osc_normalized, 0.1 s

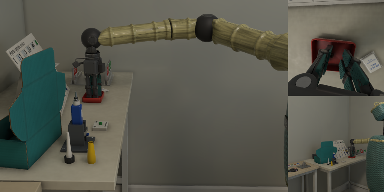R 877 -477 27, 0 0 -100, -6 -100 0, 29. Camera 436 925 485, 15 -94 -31, -99 -16 1

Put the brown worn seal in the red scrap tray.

[0.000, 0.005, -0.007, 0.000, 0.000, 0.000, 0.48]
